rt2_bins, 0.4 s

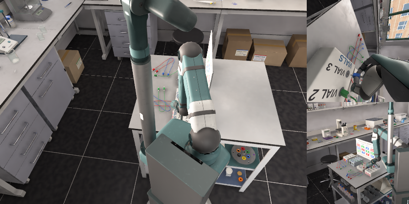R 375 319 90, 65 -5 -76, -2 100 -9, 1, tips 18 35 106, 19 57 109, 6 45 63. Base. Camera -366 -159 1173, 46 45 -76, 66 -75 -5

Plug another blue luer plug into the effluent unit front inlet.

0 130 127 118 154 127 114 255 128 128 128 128 128 128 128 128 128 128 128 128
